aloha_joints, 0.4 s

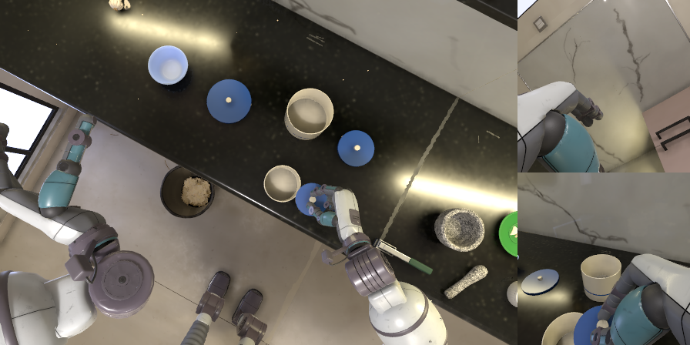R joints 76 45 -58 122 53 -63 70, 647 7 199, -9 53 -84, 99 17 0, 3, tips 23 40 153, 24 72 155, 9 55 79. L joints 25 141 15 139 -116 106 31, 516 463 661, 85 52 -6, 52 -85 10, 119, tips 21 13 152, 30 -130 154, 6 -130 154. Torso joints 490. Camera 589 143 1158, 5 3 -100, 48 -87 0
[0.434, 2.460, 0.263, 2.419, -2.029, 1.844, 0.549, 1.00, 0.021, 0.013, 0.152, 0.030, -0.130, 0.154, 0.006, -0.130, 0.154, 1.319, 0.780, -1.007, 2.126, 0.925, -1.092, 1.225, 0.03, 0.023, 0.040, 0.153, 0.024, 0.072, 0.155, 0.009, 0.055, 0.079, 0.490]

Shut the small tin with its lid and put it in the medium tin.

[0.432, 2.460, 0.263, 2.421, -2.029, 1.844, 0.551, 1.00, 0.021, 0.013, 0.152, 0.030, -0.130, 0.154, 0.006, -0.130, 0.154, 1.314, 0.682, -1.033, 2.034, 0.931, -1.037, 1.167, 0.00, 0.026, 0.055, 0.149, 0.027, 0.057, 0.150, 0.009, 0.055, 0.079, 0.491]
